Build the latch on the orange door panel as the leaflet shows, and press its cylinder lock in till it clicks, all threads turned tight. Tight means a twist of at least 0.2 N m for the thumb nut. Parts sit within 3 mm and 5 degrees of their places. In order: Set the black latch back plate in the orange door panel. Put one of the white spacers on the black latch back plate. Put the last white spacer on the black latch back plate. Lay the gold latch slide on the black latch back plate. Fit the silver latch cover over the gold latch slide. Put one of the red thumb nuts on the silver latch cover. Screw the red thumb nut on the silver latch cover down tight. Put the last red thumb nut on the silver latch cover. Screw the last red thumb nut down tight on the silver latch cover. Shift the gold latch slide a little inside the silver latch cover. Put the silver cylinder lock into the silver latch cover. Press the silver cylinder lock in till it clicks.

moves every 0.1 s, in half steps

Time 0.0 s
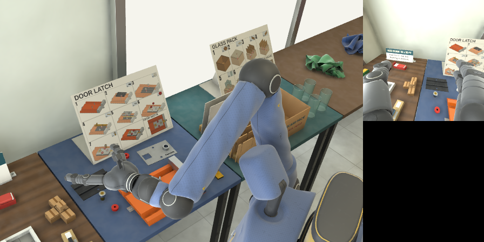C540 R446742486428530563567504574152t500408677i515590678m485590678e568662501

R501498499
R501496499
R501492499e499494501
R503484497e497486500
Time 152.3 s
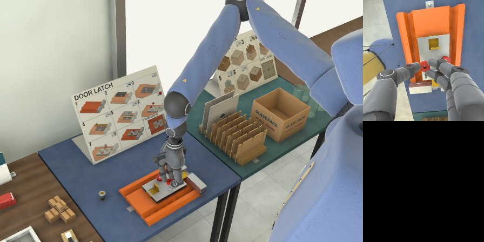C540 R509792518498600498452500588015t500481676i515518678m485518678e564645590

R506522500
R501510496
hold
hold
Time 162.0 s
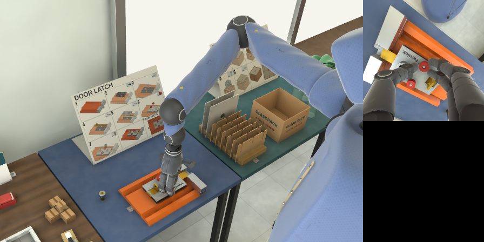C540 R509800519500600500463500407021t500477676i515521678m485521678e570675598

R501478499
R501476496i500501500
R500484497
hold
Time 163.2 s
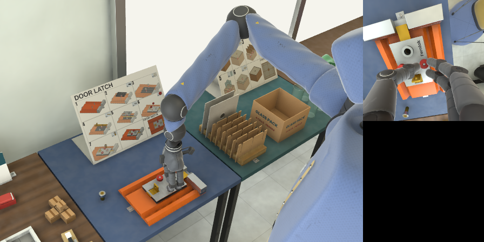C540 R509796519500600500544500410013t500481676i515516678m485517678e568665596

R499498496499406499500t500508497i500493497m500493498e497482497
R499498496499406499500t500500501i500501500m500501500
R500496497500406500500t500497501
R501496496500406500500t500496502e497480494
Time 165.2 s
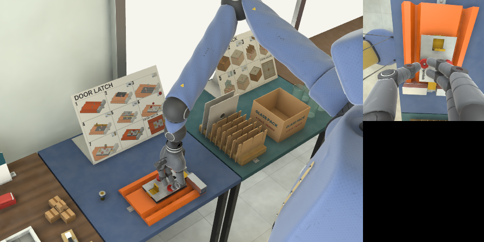C540 R509796518500600500437500577012t500482677i515517678m485517678e560643586

R500510497500498500500
R500512497
R500510497
hold
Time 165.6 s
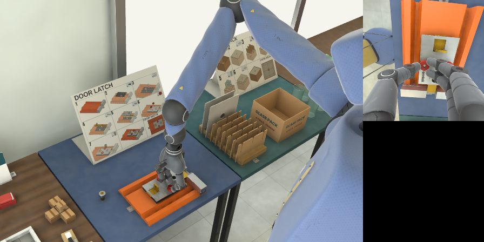C540 R509799518500600500436500577012t500482677i515517678m485517678e559645586

R503500497
Rm500500501
R500500497
Rt500499500
hold
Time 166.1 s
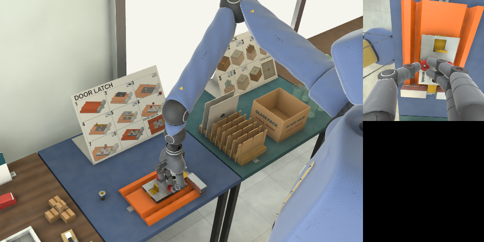C540 R509799518500600500436500577012t500482676i515517678m485517678e559645586

R500500497500526500500
R500502497500566500500
R500502497501590501500e507528513
R499500499501596501500
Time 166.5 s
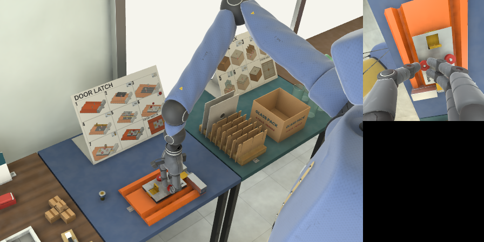C540 R509799518500600500473500596013t500481676i515517678m485517679e560648588

R497498497501598501500
R499500496500598500500m500499499e507526510
R497500497500598500500t500501500
R499498499501596501500i500500501m500498499
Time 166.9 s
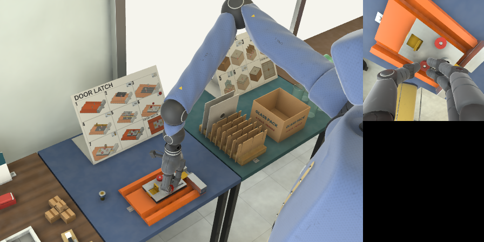C540 R508799518500600499546500589014t500481677i515517678m485518678e562654590

R501498499501596501500
R501500499500596500500m500497499e510526513
R499500499500598500500t500502500
R500500497503596500500
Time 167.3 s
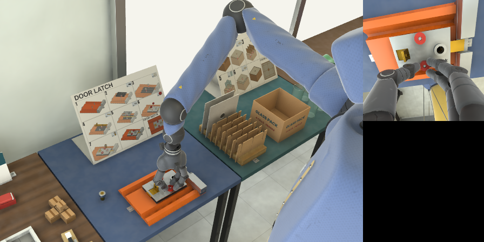C540 R508799518500600499594500535014t500481677i515517679m485517678e564659593

R501500499503598500500e509528508
R501500499501598501500
R501498499501598501500i500500499e514524514
R501500499500596500500t500502499
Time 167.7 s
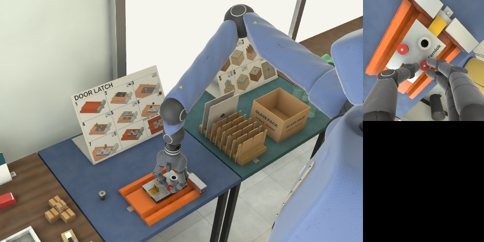C540 R508799519500600500593500462013t500481677i515517678m485517678e566664595

R503500497500596500500e510524507
R503500497501594501500m500497500
R503498497501592501500t500503499m500498500
R503498497500594500500e509520508
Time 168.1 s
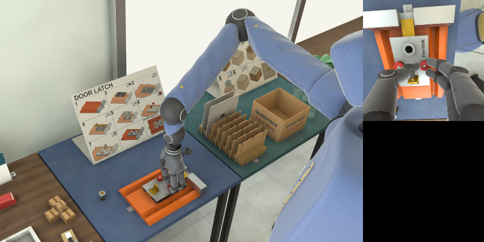C540 R509799519500600500545500410013t500481677i515517678m485516678e568669597

R503500497500594500500
R503500497501592501500
R504500496501594501500t500503499
R504500496500594500500i500500501
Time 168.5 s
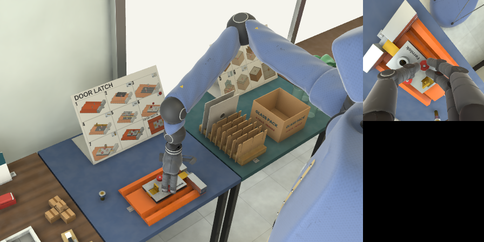C540 R509799519500600500475500403013t500481677i515516677m485516678e570674598

R504500496500592500500
R503500494500592500500i500500501m500499500e503512503
R503500494501594501500t500503499
R501500493503592500500e501516501
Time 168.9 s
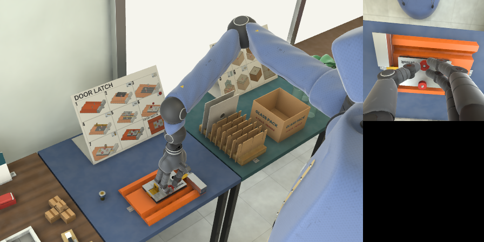C540 R509799519499600500417500444013t500482677i515517678m485516678e571677599

R501500493500592500500m500499500
R501500493500592500500e507520504
R501500493500582500500t500503499
R501494493500550500500m500499499e500494500
